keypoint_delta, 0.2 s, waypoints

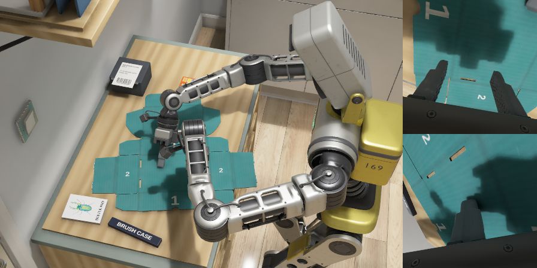R -129 1427 1042, -17 77 -61, 18 64 75, 0. L -22 1374 969, 0 100 4, -3 -4 100, 62. Base. Camera 1452, 0 78 63, 100 0 0

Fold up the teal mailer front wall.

R499521497503504505504503506 L496506510503501471501499533 B500500500
